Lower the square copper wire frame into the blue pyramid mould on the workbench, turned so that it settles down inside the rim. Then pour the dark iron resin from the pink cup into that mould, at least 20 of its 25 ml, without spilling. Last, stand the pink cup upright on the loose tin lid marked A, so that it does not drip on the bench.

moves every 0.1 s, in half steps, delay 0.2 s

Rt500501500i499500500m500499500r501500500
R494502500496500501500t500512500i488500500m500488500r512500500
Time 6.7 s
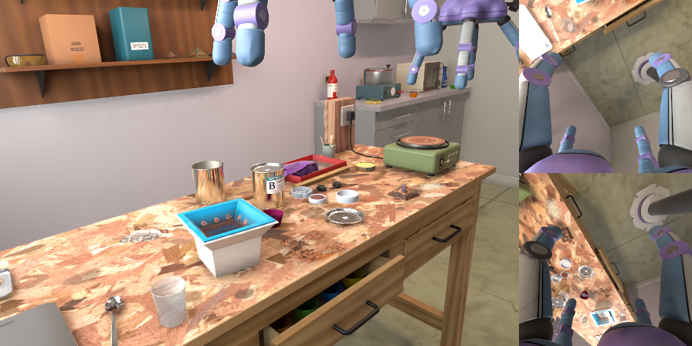C517 R611515461500600500447500415195t500390679i609500679m500609679r391500679 L512496351500600500553500585195t500610679i610500679m500390679r390500679

R485504501491502504500
R471508503481506507500t500510500i489500500m500489500r511500500
R458512503475508512500t500506499i490500499m500490499r510500499
R448516505471508513500t500505500i496500500m500496500r504500500
R444520504467508515500t500505500i496500500m500496500r504500500
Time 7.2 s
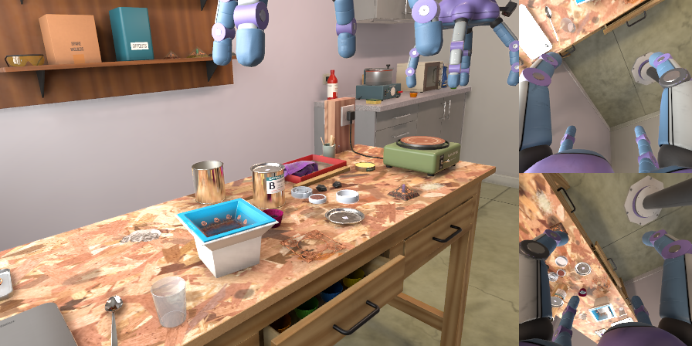C517 R605516461495599488444487418171t500404679i595500679m500595679r405500679 L512496351500600500553500585195t500610679i610500679m500390679r390500679

R441520503465510516500t500498500i498500500m500498500r502500500
R441522503466510517500t500499501i491500501m500491501r509500501
R441524503467512519500t500503500i498500500m500498500r502500500
R442526501467512519500t500502500i499500500m500499500r501500500
R442528501467510519500t500506500i495500500m500495500r505500500
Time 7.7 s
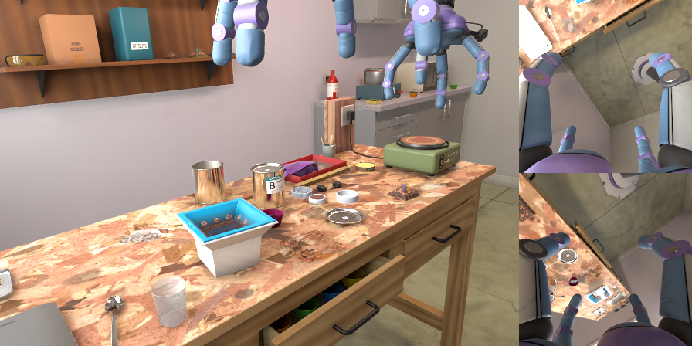C517 R590522461479589460442455432161t500407680i587500680m500587680r413500680 L512496351500600500553500585195t500610679i610500679m500390679r390500679

R444530498467510521500t500500499i501500500m500501500r499500500
R444532498469512520500t500504500i496500500m500496500r504500500
R445534497469514520500t500500499i504500499m500504499r496500499
R449534496470514522500t500501500
R454534496472514522500
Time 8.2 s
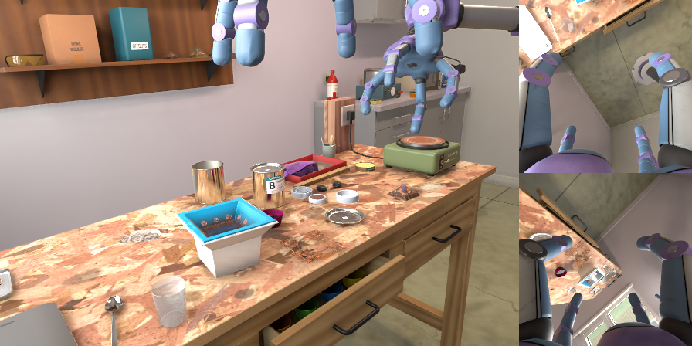C517 R575529460459568439447428455154t500412679i585500679m500585679r415500679 L512496352500600500553500585195t500610679i610500679m500390679r390500679

R455534496474516521500
R457538493474520523500
R460540490474522523500
R463540488477522524500
R465538486477524524500
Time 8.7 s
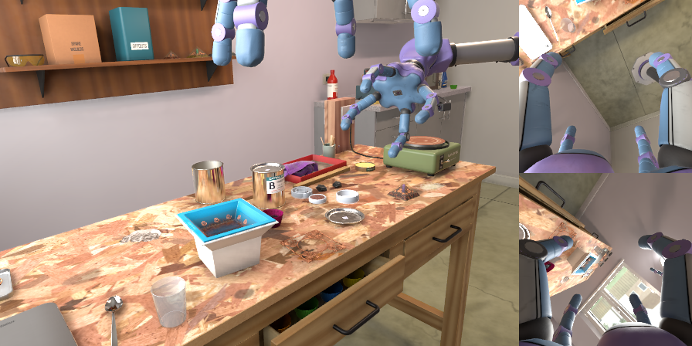C517 R563538458438542433458411483158t500412679i589500678m500589678r411500678 L512496351500600500553500585195t500610679i610500679m500390679r390500679

R468536482478526521500
R472534478480528521500
R474532478482532520500
R478530476485534517500
R484526474485534512500
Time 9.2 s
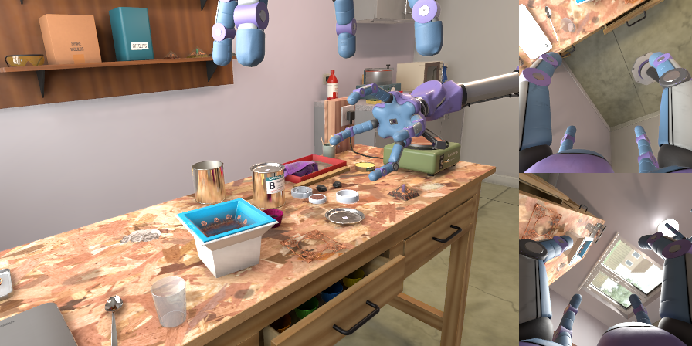C517 R554546454418515445476403509158t500412679i589500678m500589678r411500678 L512496352500600500553500585195t500610679i610500679m500390679r390500679

R485522473486536508500
R487518471489538504500
R489514472493534498500
R491510478495528493500
R494504483496522491500
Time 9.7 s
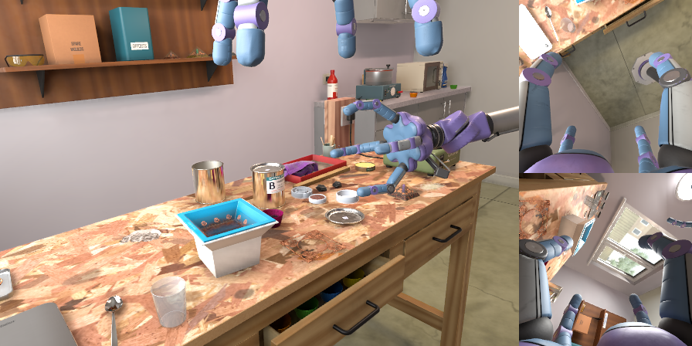C517 R550551449404505473488404525158t500412679i589500678m500589678r411500678 L512496351500600500553500585195t500610679i610500679m500390679r390500679

R494504483496518491500
R490508485497516486500
R485512484497516480500
R483514485499514475500
R478518487499510468500
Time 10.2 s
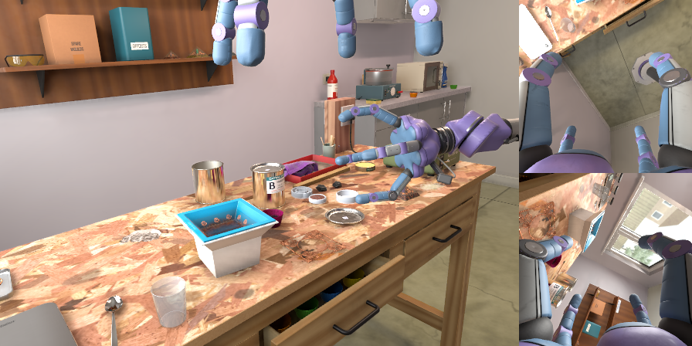C517 R547554445402515490482407531158t500412679i589500678m500589678r411500678 L512496351500600500553500585195t500610679i610500679m500390679r390500679

R472526494496504463500
R465532498496496461500
R462538506496492461500
R459542511492490462500
R458544514490488463500
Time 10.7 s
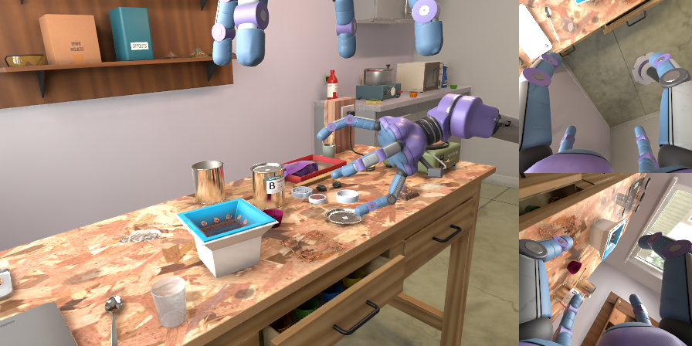C517 R539562444411545491455417534158t500412679i589500678m500589678r411500678 L512496351500600500553500585195t500610679i610500679m500390679r390500679

R459546516486486465500
R463548514484484465500
R468546510484484470500
R474542506485486473500
R482534503488490479500
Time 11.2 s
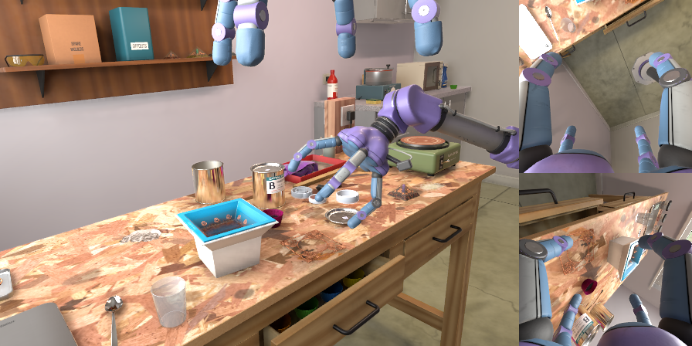C517 R530575447431567472428440534158t500412679i589500678m500589678r411500678 L512496352500600500553500585195t500610679i610500679m500390679r390500679

R489524500492494486500
R496512500497496493500
hold
hold
R501500502500502500500
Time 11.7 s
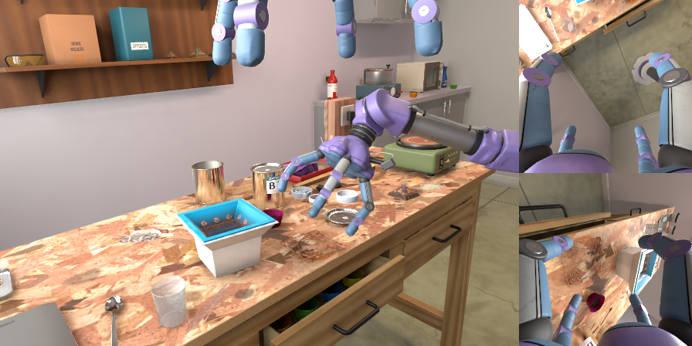C517 R527580447441572463419451533158t500412679i589500678m500589678r411500678 L512496351500600500553500585195t500610679i610500679m500390679r390500679

hold
R500500500
hold
R497502499
R495508498
R489514494
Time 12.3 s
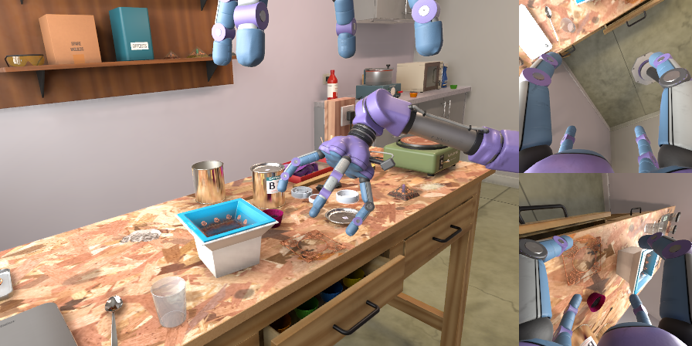C517 R527580447441572464420451534158t500412679i589500678m500589678r411500678 L512496351500600500553500585195t500610679i610500679m500390679r390500679

R481522490
R480528488
R484528491
R492526495
R497524499
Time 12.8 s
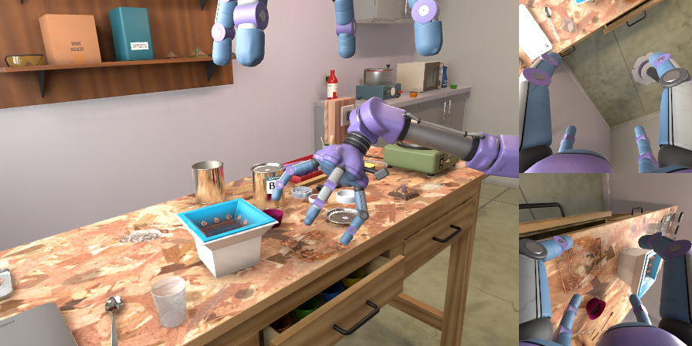C517 R523586444441572464420451534158t500412679i589500678m500589678r411500678 L512496351500600500553500585195t500610679i610500679m500390679r390500679

R500520500t500513500i487500500m500487500r513500500
R500516500
R500514500i487500500m500487500r513499500
R500508500t500504500i489500500m500489500r511499500
Rt500491500i494500500m500494500r501498500
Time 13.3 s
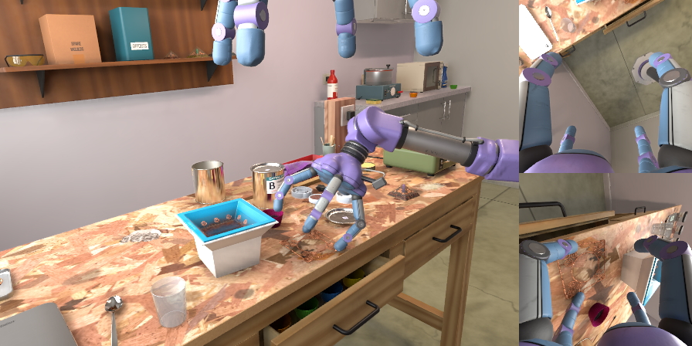C517 R523590444441572464419451534133t500423679i576500678m500576678r421502678 L512496351500600500553500585195t500610679i610500679m500390679r390500679

Rt500490500i495500500m500495500
Rt500496500r505498500
Rt500499500i495500500m500495500r508499500
hold
hold
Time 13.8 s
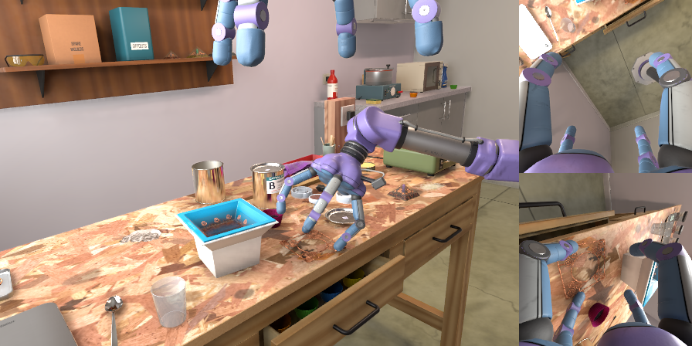C517 R523590444441572464419452534127t500422679i569500678m500569678r422502678 L512496351500600500553500585195t500610679i610500679m500390679r390500679

Rt500499500
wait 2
R502502499
R502498499
R500486500
R496470500
R491448499
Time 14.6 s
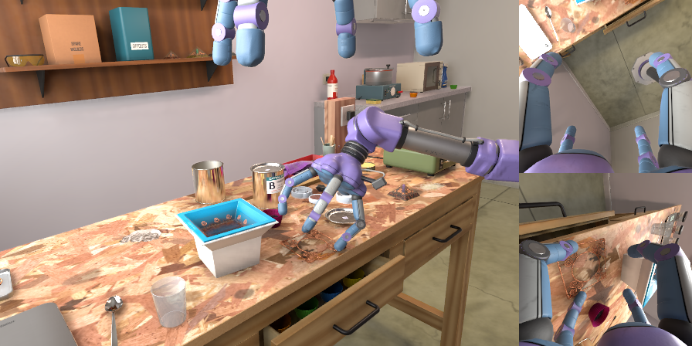C517 R523590444441572464419452534126t500421679i566500679m500566679r425503679 L512496351500600500553500585195t500610679i610500679m500390679r390500679

R489434498
R486424497
R481418496
R476418494
R469428493
